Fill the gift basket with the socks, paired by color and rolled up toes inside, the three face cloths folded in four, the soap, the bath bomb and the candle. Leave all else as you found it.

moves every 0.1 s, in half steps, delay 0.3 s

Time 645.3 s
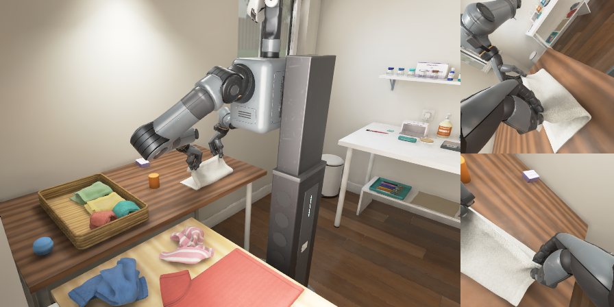C521 R486642604527594478427535559001t516539623i524556624m506558624r487552621e582588615 L457642562488598518433505426000t516458622i524443624m506443624r487447620e441571451

R486534509496498494500 L488530508485498488500
R487534510495498496500 L491532507485498488500
R488532508497498497500 L491530507487498490500
R493520506499498497500 L496518505491498494500
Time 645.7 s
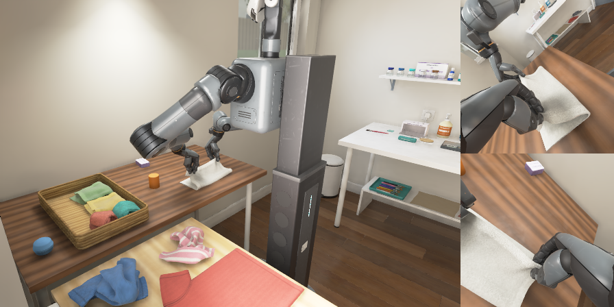C521 R482648606533591475428541556001t516539623i524555624m506557624r487552621e575589616 L455648564497600506435503424000t516458622i524443624m506443623r487447620e438573459

L499506502
R500500500
hold
hold
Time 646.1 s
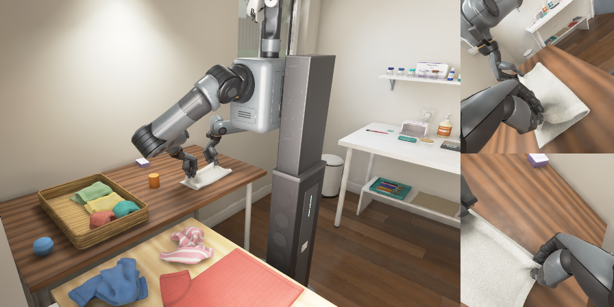C521 R480654608536590474429544554001t516539623i524555624m506557624r487552621e571590615 L454653565503600498436500423000t516458622i524443624m506443623r487447620e437576465

R495502502 L498502499498500499500
R491502505 L497504501497500497500
R489502506498500499500 L497504501497498497500
R488504508 L496504500497498497500
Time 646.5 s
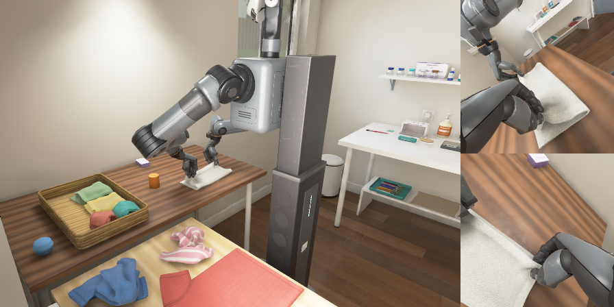C521 R480654608535590474429544554001t516539623i524555624m506557624r487552621e571590615 L454653565503600498436500423000t516458622i524443624m506443623r487447620e437576465

R491506507499500497500 L496508500495498496500
R493508506497502497500 L496510500494496493500
R495506502
R497502501500500500500
